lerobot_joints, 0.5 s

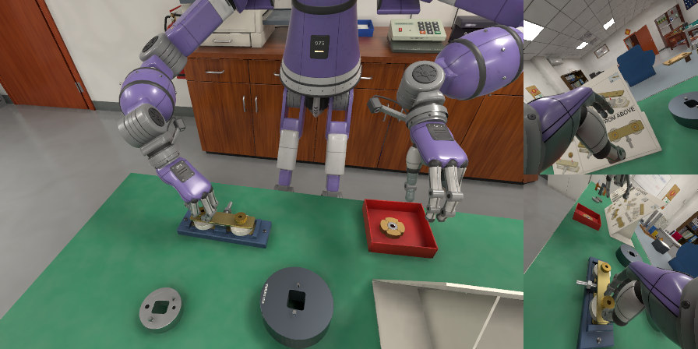R joints 63 45 -50 78 86 -60 -52, 524 -213 62, 0 -2 -100, 41 91 -2, 19, tips 14 29 124, 24 63 125, 6 62 125, -10 40 61. L joints 91 60 -98 123 1 -72 103, 530 217 172, 42 2 -91, -88 -22 -41, 66, tips 15 -6 124, 24 -87 126, 6 -87 125, -10 -40 66. Torso joints 467. Base. Camera 912 40 534, -74 -20 -65, -22 97 -5
{"right_j1.pos": 62.8, "right_j2.pos": 45.1, "right_j3.pos": -49.6, "right_j4.pos": 78.5, "right_j5.pos": 85.5, "right_j6.pos": -60.0, "right_j7.pos": -51.5, "right_grip.pos": 20, "right_thumb_x.pos": 14.1, "right_thumb_y.pos": 28.9, "right_thumb_z.pos": 123.9, "right_index_x.pos": 24.3, "right_index_y.pos": 63.5, "right_index_z.pos": 125.4, "right_middle_x.pos": 5.6, "right_middle_y.pos": 62.5, "right_middle_z.pos": 124.8, "right_ring_x.pos": -9.8, "right_ring_y.pos": 40.2, "right_ring_z.pos": 60.6, "left_j1.pos": 90.5, "left_j2.pos": 59.5, "left_j3.pos": -98.1, "left_j4.pos": 122.6, "left_j5.pos": 1.3, "left_j6.pos": -71.5, "left_j7.pos": 102.9, "left_grip.pos": 69, "left_thumb_x.pos": 14.7, "left_thumb_y.pos": -5.9, "left_thumb_z.pos": 124.2, "left_index_x.pos": 23.9, "left_index_y.pos": -87.5, "left_index_z.pos": 125.6, "left_middle_x.pos": 5.9, "left_middle_y.pos": -87.0, "left_middle_z.pos": 125.2, "left_ring_x.pos": -9.9, "left_ring_y.pos": -40.1, "left_ring_z.pos": 65.5, "t1.pos": 466.7, "forward.pos": 0.0, "left.pos": 0.0, "turn_left.pos": 0.0}

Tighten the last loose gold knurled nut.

{"right_j1.pos": 47.1, "right_j2.pos": 43.1, "right_j3.pos": -39.1, "right_j4.pos": 100.9, "right_j5.pos": 30.9, "right_j6.pos": -61.4, "right_j7.pos": 30.2, "right_grip.pos": 5, "right_thumb_x.pos": 16.6, "right_thumb_y.pos": 44.9, "right_thumb_z.pos": 119.4, "right_index_x.pos": 22.1, "right_index_y.pos": 54.7, "right_index_z.pos": 122.4, "right_middle_x.pos": 5.5, "right_middle_y.pos": 55.7, "right_middle_z.pos": 122.3, "right_ring_x.pos": -9.9, "right_ring_y.pos": 41.6, "right_ring_z.pos": 56.9, "left_j1.pos": 90.5, "left_j2.pos": 59.5, "left_j3.pos": -98.1, "left_j4.pos": 122.6, "left_j5.pos": 1.3, "left_j6.pos": -71.5, "left_j7.pos": 103.0, "left_grip.pos": 69, "left_thumb_x.pos": 14.8, "left_thumb_y.pos": -6.0, "left_thumb_z.pos": 124.3, "left_index_x.pos": 23.9, "left_index_y.pos": -87.3, "left_index_z.pos": 125.6, "left_middle_x.pos": 5.9, "left_middle_y.pos": -86.4, "left_middle_z.pos": 125.2, "left_ring_x.pos": -9.9, "left_ring_y.pos": -40.3, "left_ring_z.pos": 65.3, "t1.pos": 466.8, "forward.pos": 0.0, "left.pos": 0.0, "turn_left.pos": 0.0}
